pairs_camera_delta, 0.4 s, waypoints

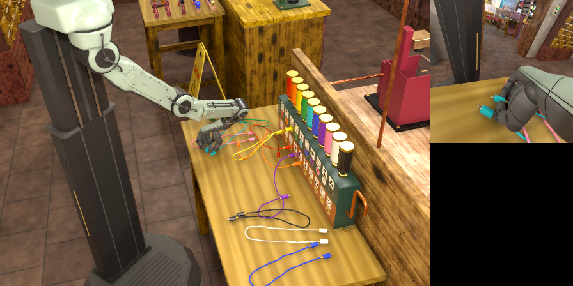R -34 37 2139, -11 94 32, -88 -24 40, 1, tips 22 40 128, 25 68 130, 8 52 83, -13 48 74. Base. Camera 1331, -6 -79 -61

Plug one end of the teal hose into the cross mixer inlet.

position x=+0 y=-5 z=-3 rotation rx=+0.0 ry=+0.4 rz=+0.3 grip=-1 thumb thumb_x=+3 thumb_y=+22 thumb_z=-11 index index_x=+4 index_y=-20 index_z=-12 middle middle_x=+0 middle_y=+0 middle_z=-6 ring ring_x=+0 ring_y=+1 ring_z=-5 | base forward=+0 left=+0 turn_left=+0.0
